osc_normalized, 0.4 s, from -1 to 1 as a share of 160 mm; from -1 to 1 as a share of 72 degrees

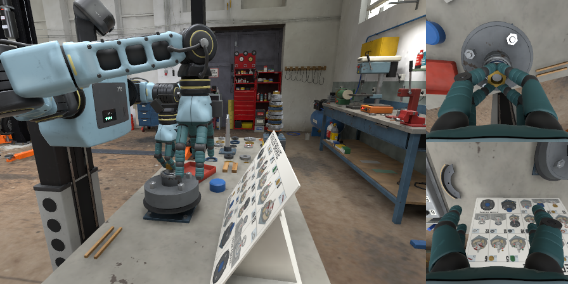R 483 -308 1101, 0 0 -100, 0 100 0, 112, tips 19 -66 131, 19 66 131, -19 66 131, -19 -66 131. L 342 -77 1004, 0 0 -100, -33 -94 0, 0, tips 19 7 130, 19 -8 131, -19 -10 130, -19 7 131. Base. Camera 584 -749 1258, -15 96 -25, 99 15 -1

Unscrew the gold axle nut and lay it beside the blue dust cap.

[0.000, 0.000, 0.000, 0.000, 0.000, 0.000, -1.00, 0.000, 0.000, 0.000, 0.000, 0.000, 0.000, 0.000, 0.000, 0.000, 0.000, 0.000, 0.000, 0.097, 0.149, 0.163, 0.000, 0.000, 0.000, 1.00, 0.000, 0.000, 0.000, 0.000, 0.000, 0.000, 0.000, 0.000, 0.000, 0.000, 0.000, 0.000, 0.000, 0.000, 0.000]
